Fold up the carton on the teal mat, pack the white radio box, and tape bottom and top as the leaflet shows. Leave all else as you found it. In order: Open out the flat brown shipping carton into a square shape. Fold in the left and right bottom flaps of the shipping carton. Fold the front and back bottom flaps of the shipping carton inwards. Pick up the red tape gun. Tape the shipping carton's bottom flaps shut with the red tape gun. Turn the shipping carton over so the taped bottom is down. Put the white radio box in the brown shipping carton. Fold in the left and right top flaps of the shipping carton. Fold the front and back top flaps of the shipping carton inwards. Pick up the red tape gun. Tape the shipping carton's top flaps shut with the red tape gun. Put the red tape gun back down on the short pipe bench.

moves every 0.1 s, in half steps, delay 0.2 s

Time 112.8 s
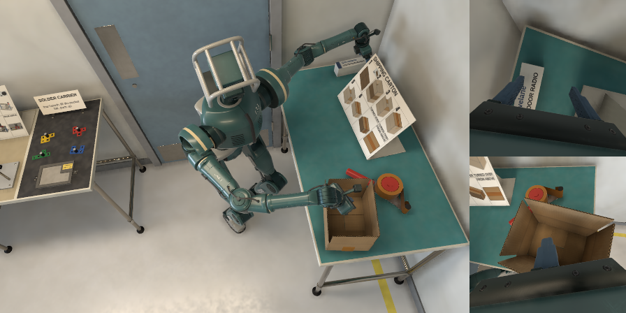C558 R573815380553581525544499410000e471789373 L635846597529596505519500402090e549806573

L459504517
L421510534
L420528538
L447546528500502500500
L479560517
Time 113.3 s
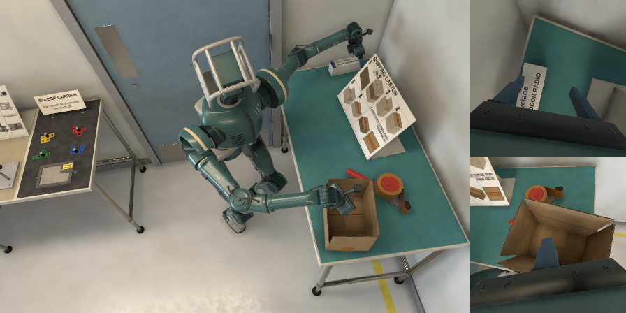C558 R573815380553581525544499410000e471789373 L624848603529596506519500402090e538812577

L502562508
L511554504
L511544502
L506524501
hold
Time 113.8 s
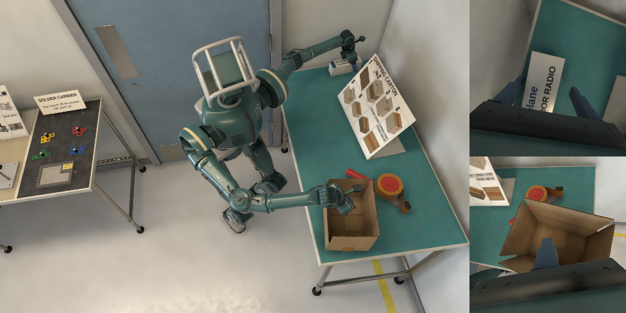C558 R573815380553581525544499410000e471789373 L623864605528596505518500402090e536817576

hold
L500500500500500500460
L500500500500500500460
L500500500500500500460
L500500500500500500460
L500500498500500500460
